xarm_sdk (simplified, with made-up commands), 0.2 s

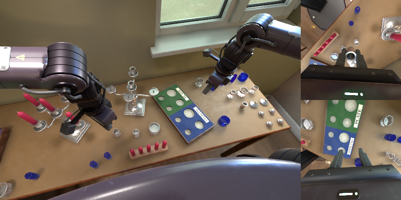R 448 -365 1001, 10 8 -99, 59 -80 0, 43. L 363 89 1030, 0 1 -100, 74 67 0, 25. Base. Camera 124 -19 1499, 54 -13 -83, -24 -97 0
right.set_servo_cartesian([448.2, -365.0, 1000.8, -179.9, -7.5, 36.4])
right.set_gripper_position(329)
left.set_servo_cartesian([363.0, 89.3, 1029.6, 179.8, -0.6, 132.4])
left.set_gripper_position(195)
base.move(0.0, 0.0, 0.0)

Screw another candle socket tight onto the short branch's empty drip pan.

right.set_servo_cartesian([441.5, -427.5, 983.6, -180.0, -5.7, 34.9])
left.set_servo_cartesian([401.9, 47.7, 1049.7, 179.8, -0.7, 148.2])
left.set_gripper_position(119)
base.move(-0.1, -0.1, 0.0)
